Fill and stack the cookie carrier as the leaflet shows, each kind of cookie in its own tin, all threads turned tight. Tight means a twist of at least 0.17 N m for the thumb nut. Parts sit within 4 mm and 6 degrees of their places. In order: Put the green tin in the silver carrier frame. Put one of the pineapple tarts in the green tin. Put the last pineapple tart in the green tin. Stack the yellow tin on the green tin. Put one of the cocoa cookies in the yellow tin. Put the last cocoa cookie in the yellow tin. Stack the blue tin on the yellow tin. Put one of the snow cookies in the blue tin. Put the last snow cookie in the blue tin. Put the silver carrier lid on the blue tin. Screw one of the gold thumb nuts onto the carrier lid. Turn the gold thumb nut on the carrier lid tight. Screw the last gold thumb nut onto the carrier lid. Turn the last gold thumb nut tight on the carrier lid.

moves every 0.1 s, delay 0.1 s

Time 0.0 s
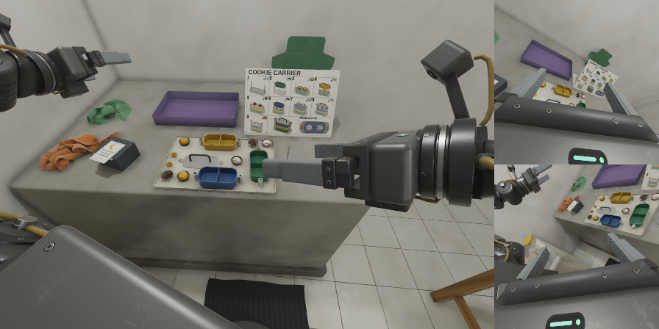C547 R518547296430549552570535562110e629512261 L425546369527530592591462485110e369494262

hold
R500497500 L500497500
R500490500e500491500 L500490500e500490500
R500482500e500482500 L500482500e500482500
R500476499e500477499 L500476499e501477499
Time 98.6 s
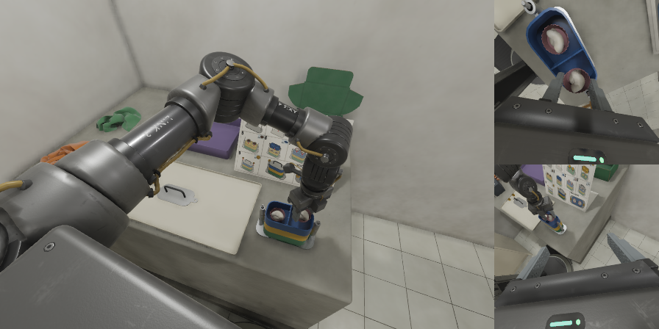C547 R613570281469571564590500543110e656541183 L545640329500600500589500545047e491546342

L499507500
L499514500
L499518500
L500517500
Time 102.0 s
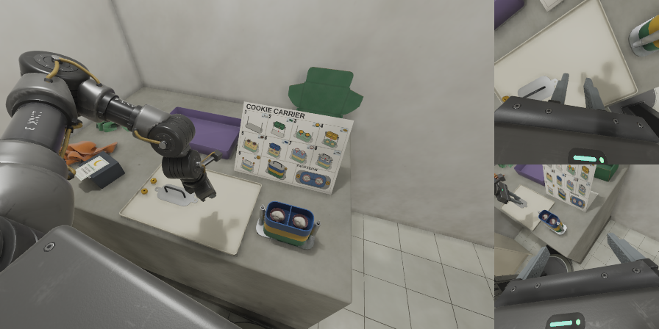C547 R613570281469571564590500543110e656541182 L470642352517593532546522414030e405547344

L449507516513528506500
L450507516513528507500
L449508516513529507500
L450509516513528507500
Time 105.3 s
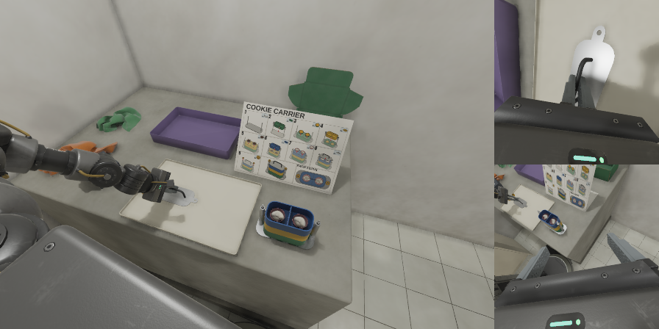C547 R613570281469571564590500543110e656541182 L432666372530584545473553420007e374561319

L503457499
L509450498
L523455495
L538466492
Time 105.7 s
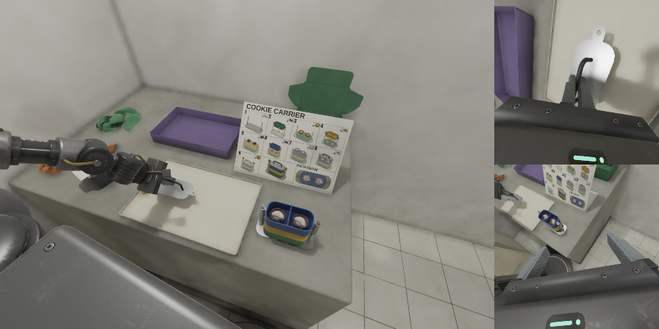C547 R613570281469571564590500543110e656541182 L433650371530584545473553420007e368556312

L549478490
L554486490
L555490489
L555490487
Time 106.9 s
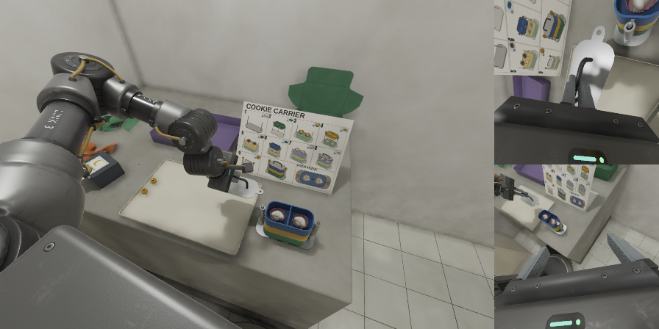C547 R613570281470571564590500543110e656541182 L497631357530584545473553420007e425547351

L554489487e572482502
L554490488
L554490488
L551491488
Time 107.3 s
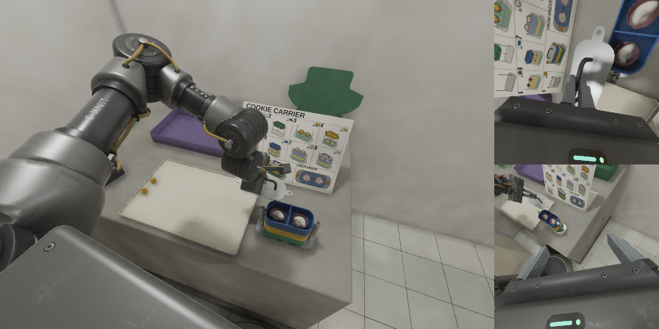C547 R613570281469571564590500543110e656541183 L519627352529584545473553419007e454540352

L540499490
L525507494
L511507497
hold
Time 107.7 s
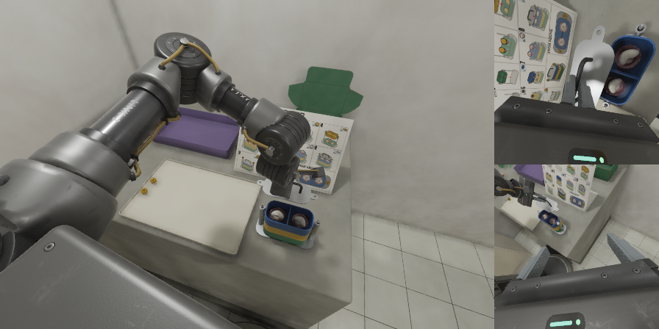C547 R613570281469571564590500543110e655541183 L536627349529584546473553420007e472540349

L499500500
L499500500
hold
L500501492e510491496
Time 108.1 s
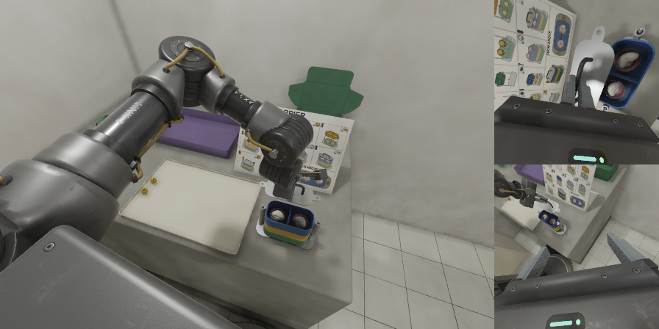C547 R613570281469571564590500543110e656541182 L537627348530584545473553419007e473541349

L500503478e522484491
L500504467499500500500e530489488
L501504463498500501500e534487484
L500505471e529487485
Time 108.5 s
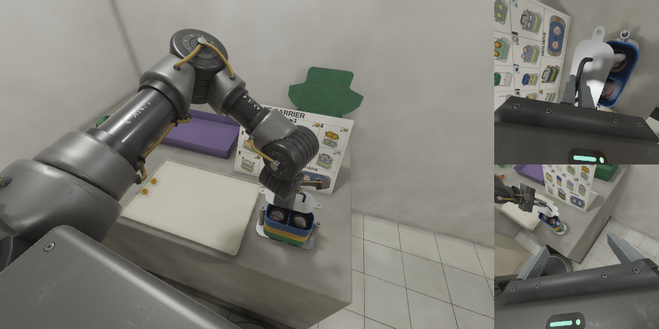C547 R613570281469571564590500543110e656541182 L537629340530584545473553419007e481538346

L499506486
L499506497
L499506501
L499506501
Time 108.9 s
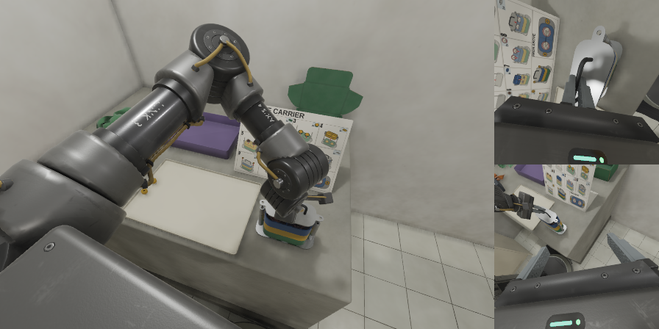C547 R613570281469571564590500543110e655541183 L537632333529585544473551419007e488536342

L500505499
L501506499
L500509499
L499508500
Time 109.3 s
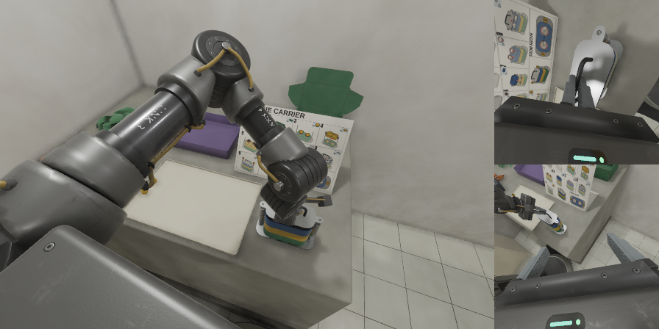C547 R613570281469571564590500543110e656541182 L537634333529585544473551419007e489538342

L499504501
hold
hold
hold
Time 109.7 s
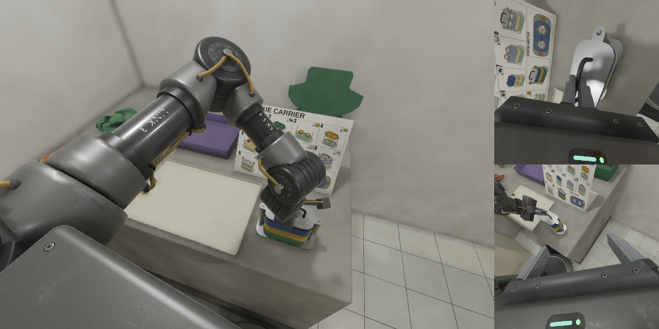C547 R613570281469571564590500543110e656541182 L537636333529585544473551419007e489540342

L500501499
L500503499
L500505500
L500505500
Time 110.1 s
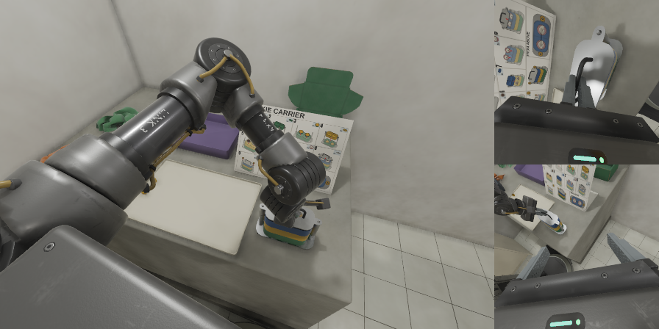C547 R613570281469571564590500543110e656541182 L537637333529585544473551419007e489541343

hold
L500501499
hold
hold
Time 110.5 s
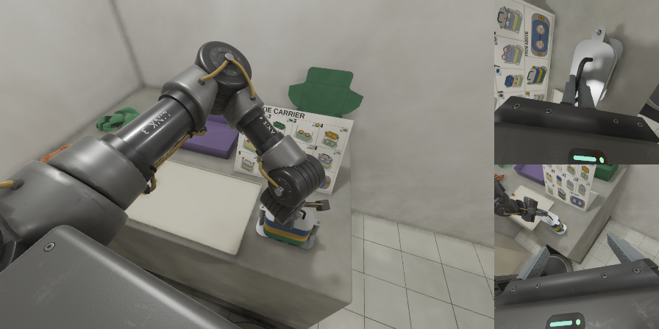C547 R613570281469571564590500543110e656541183 L537638333529585544473552419007e489542343

L500501500500500500515
hold
hold
hold
hold
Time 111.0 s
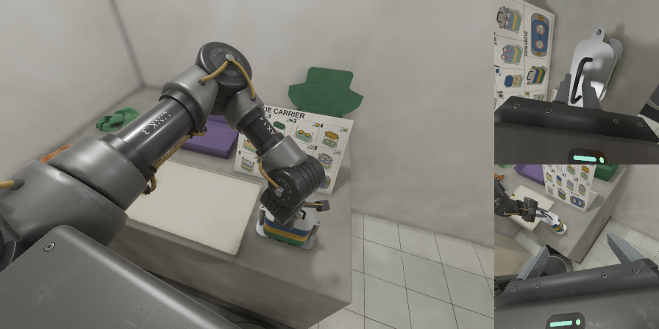C547 R613570281469571564590500543110e656541182 L537639333529585544473551419022e489542343

hold
L497493496
L495487493
L494484491
L494484492500499500500
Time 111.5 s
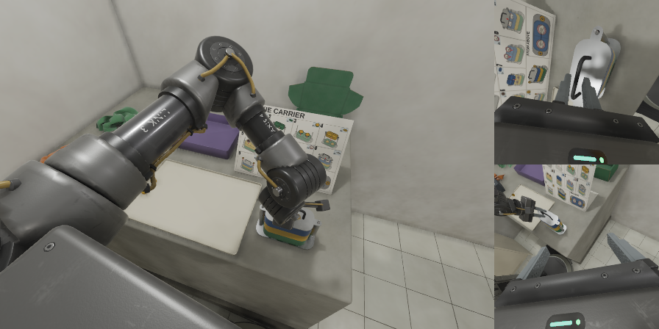C547 R613570281469571564590500543110e656541182 L536635331529585544473552419022e490540342

L489485498499496499500e501475495
L483487504498491498500e499473495
L469497510496483497500e490485502
L456507515495476495518e482500509
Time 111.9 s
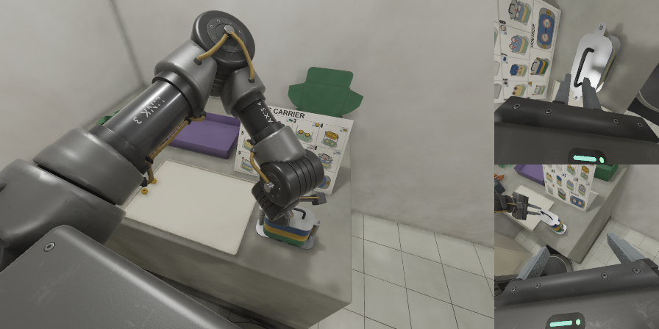C547 R613570281469571564590500543110e656541183 L530630331527585545482550416022e490531340

L449513518494473495500e475507513
L448514518494472495500e470508515
L449514517494473495500e465509515
L449513516494472494500
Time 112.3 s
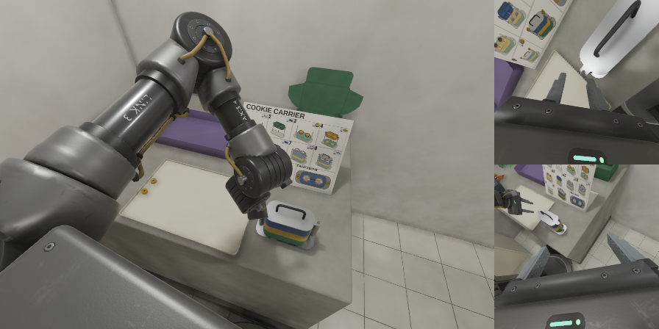C547 R613570281469571564590500543110e656541182 L510635338516587546519543412040e480532345

L449513516494472494500
L448513516494472495500
L449514516494473495500e440514510
L450513516495473495500e434517506
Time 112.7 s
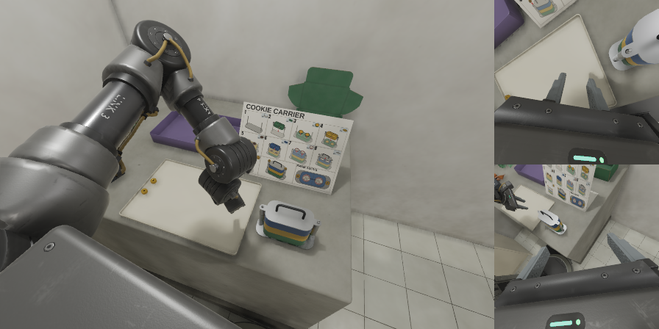C547 R613570281469571564590500543110e656541182 L488640345505590542556532424040e460536351

L450513515495473495500e431519501
L450513515494472494500e425521495
L450513515494472494500e427518489
L449514515494473494500e429518483
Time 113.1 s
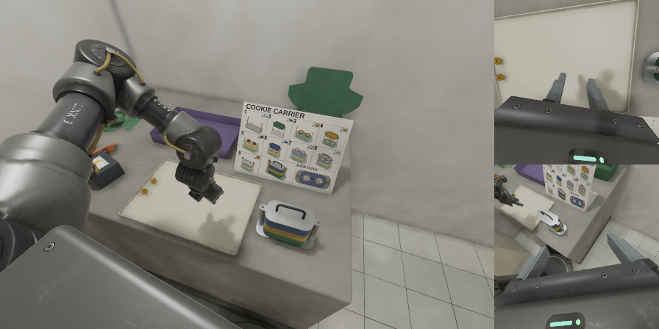C547 R613570281469571564590500543110e656541182 L467646351497594535584521451040e430544352

L450513514494473495500e436517478
L451512514494473495500
L452512514495473495500
L451514515495472494500
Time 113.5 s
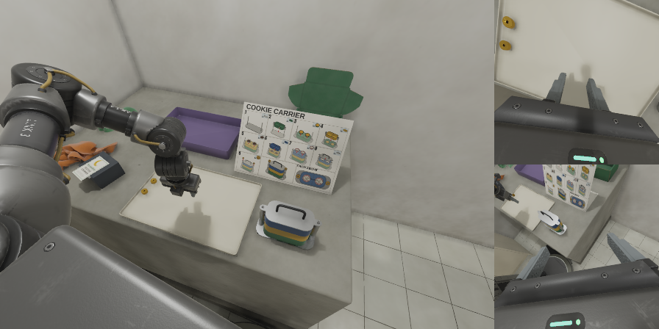C547 R613570281469571564590500543110e656541182 L447652357492597524598511486040e404550343

L452513515495473494500
L451513515494473494500
L452512514494473495500
L452512515494472495500e482502485
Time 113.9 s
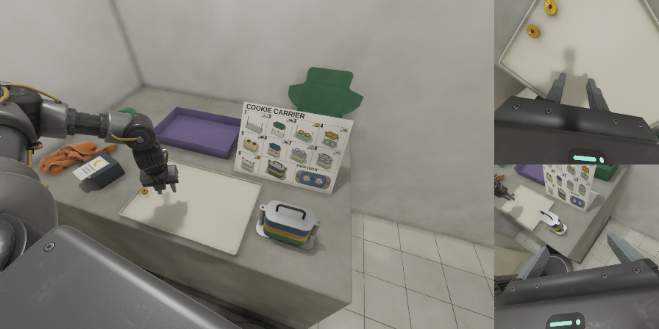C547 R613570281469571564590500543110e656541182 L426657364493599513597503526040e387553333

L453512515495472494500e487502489
L453512514495473495500
L459510512495477496500
L469508510496482496500
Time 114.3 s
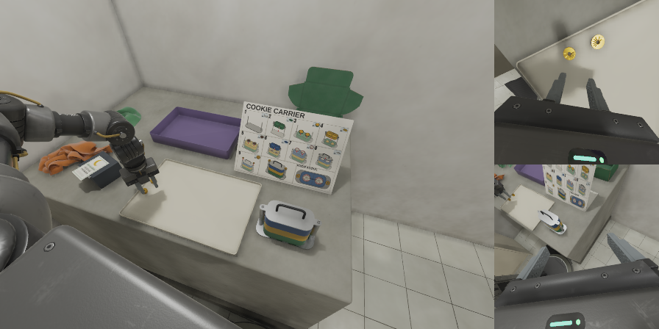C547 R613570281469571564590500543110e656541182 L406662369498600503579500561040e381554328

L484505506499490498500
L494502502
hold
hold
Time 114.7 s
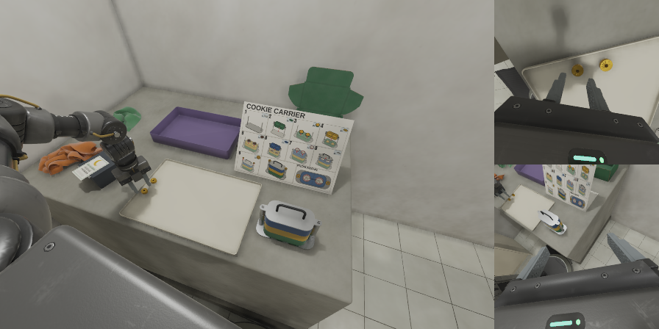C547 R613570281469571564590500543110e656541182 L400664371500600500571500570040e381556327

hold
L497509503
L494518506
L495521504499500500500
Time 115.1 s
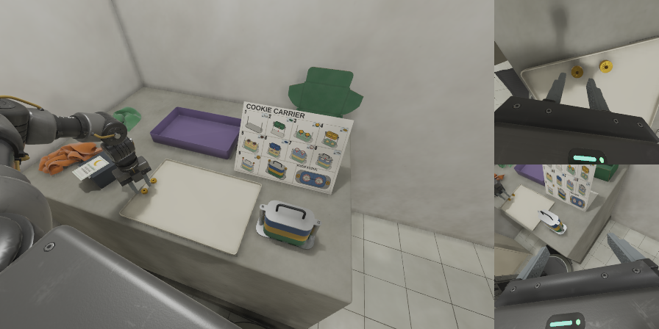C547 R613570281469571564590500543110e656541183 L399666372500600500571500570040e381556328

L498518502
L500511500
hold
hold
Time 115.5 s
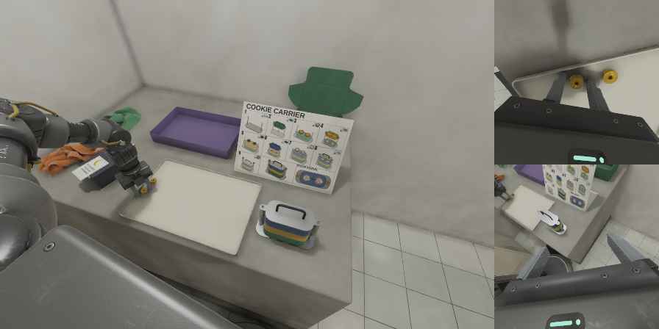C547 R613570281469571564590500543110e656541182 L398673373500600500571500570040e385560330

L500500500500500500494
hold
hold
L500500500500500500494
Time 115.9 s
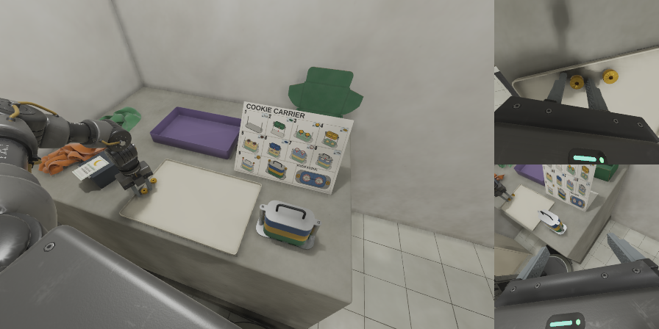C547 R613570281469571564590500543110e656541182 L398673373500600500571500570034e385560330

L500499500501500500494
L500499500501500500494
L500500500500500500494
L500500500500500500494
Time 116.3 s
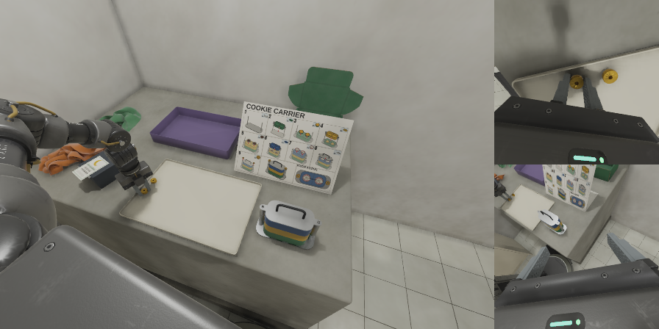C547 R613570281469571564590500543110e656541183 L399672373500600500571500570023e384560330

L500500499500500500494
hold
L500500500500500500494
L500500500
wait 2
L506491498500497500500
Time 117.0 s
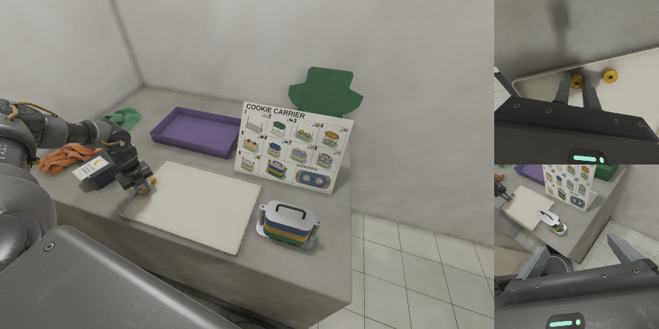C547 R613570281469571564590500543110e656541182 L399672373500600500571500570023e384560330

L514482496500494500500
L528481492500489500500
L540484488499484500500
L545486486499481500500e508496508
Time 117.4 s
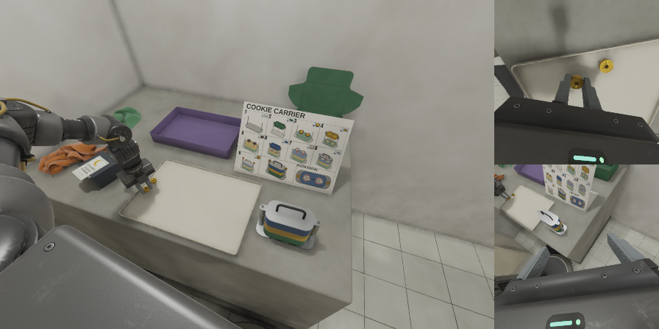C547 R613570281469571564590500543110e656541182 L405667371500600501565499576023e383558329

L546487487500481500500e511495510
L545487487500481500500
L545487486500481499500
L545487485499480499500
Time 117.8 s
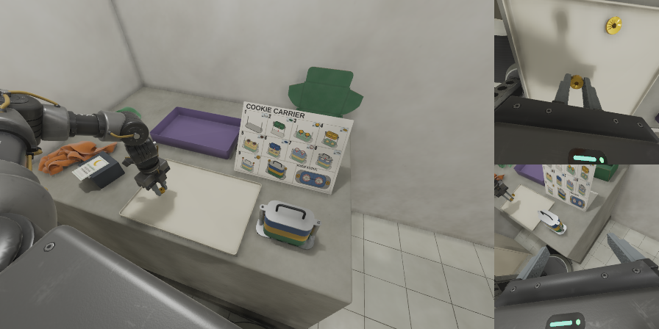C547 R613570281469571564590500543110e656541182 L423662366499600501542500591023e387556332

L545487486499481500500
L547486487499481500500
L547487487500481500500e528495518
L546487486500480500500
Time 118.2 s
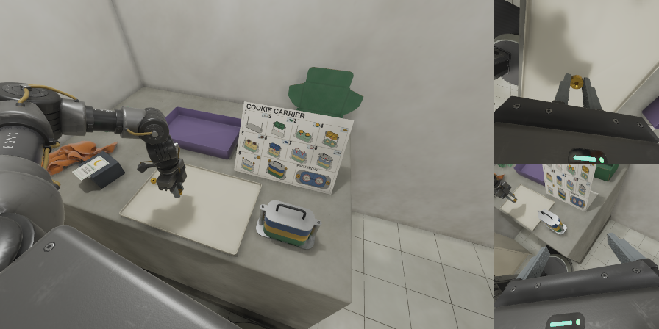C547 R613570281469571564590500543110e656541182 L442656360500600500515500599023e395556338

L547486485500480500500
L547486485499481500500
L548486486499481499500
L548486486500480499500
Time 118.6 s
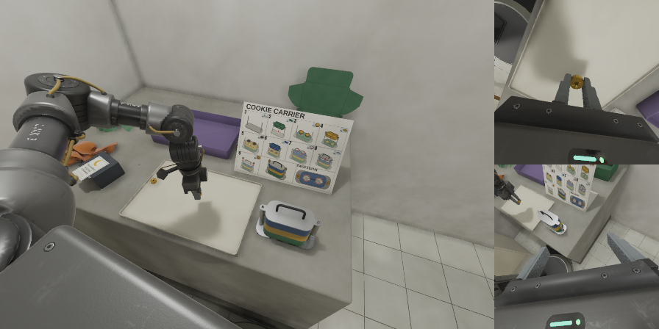C547 R613570281469571564590500543110e656541182 L462651354500600500487500599023e408555345

L547486485500480500500e546489515
L548486486500481500500e550482514
L548486486500481500500e549485510
L549486485500481500500e552482507
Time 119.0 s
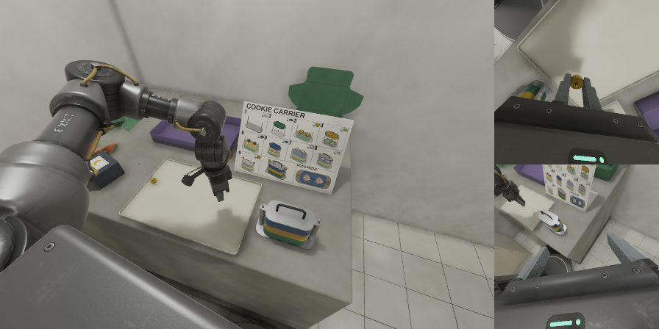C547 R613570281469571564590500543110e656541182 L482644348500600500460500592023e427551351

L547486485499481500500e549483504
L548485486500480500500e549488501
L547486486500481500500e545494499
L540488488500484500500e539495497
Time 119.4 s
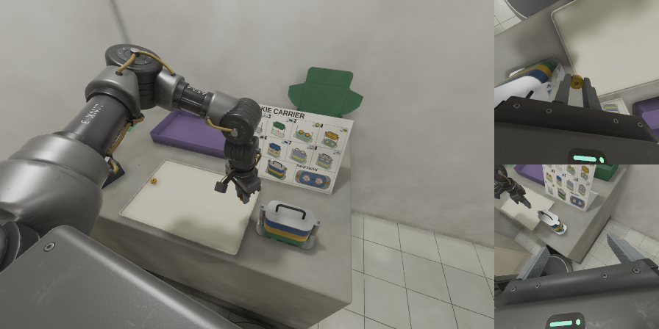C547 R613570281469571564590500543110e656541182 L502639342500600500436500577023e448545353

L532490490500487499500e530492496
L517495494500493499500e517492497
hold
hold
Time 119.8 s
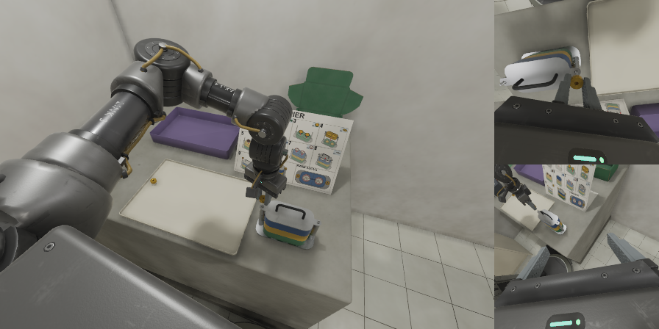C547 R613570281469571564590500543110e655541182 L515635338500600500423500564023e461542352

hold
hold
L500504500500498500500
L500509500500497500500
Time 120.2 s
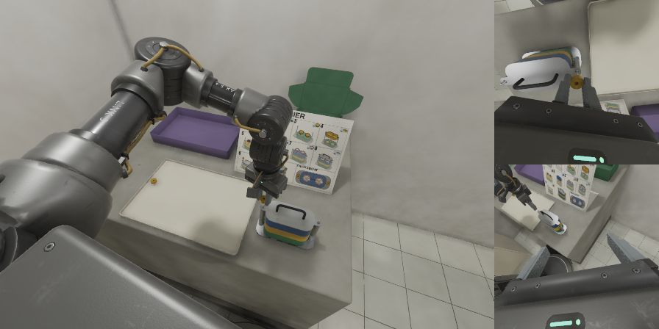C547 R613570281469571564590500543110e656541182 L515635338500600500423500564023e461542352

L499511500500496500500
L498510501500496500500
L499506501
hold
